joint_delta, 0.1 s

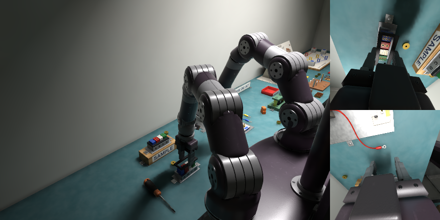R joints 16 34 30 89 1 27 73, 446 -298 130, -1 1 -100, -100 -1 1, 54. L joints -31 45 28 81 0 26 120, 424 -31 83, 0 0 -100, 100 -1 0, 48. Torso joints 807. Base. Camera -140 566 817, 66 -56 -50, -67 -75 -4

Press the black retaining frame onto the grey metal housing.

R505502499498491499504500 L496510502495499494510490 B500500500
